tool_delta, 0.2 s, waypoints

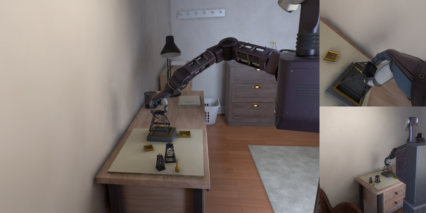R -26 396 1071, -7 100 1, -98 -7 19, 37, tips 13 14 104, 19 63 105, 6 63 105, -9 36 47, -19 35 43. Base. Camera 529, -2 32 95, 100 5 0

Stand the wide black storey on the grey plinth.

R492499508500499502485t502520496i499490498m500490497r500500500l500500500 B500500500
